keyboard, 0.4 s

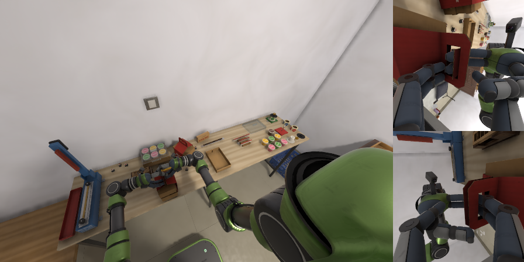R -213 713 365, -85 38 -36, 35 92 15, 50, tips 0 -33 146, 12 33 147, -12 35 146. L -190 735 350, 78 53 34, 49 -85 21, 51, tips 0 34 145, 12 -33 147, -12 -33 146. Base. Camera 1762, 0 70 71, 100 0 0

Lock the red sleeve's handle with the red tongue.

R> middle 0 0 1 L> d2 f5 w1 l1 x11 thumb 0 -4 -1 index 0 3 -1 middle 0 3 -1
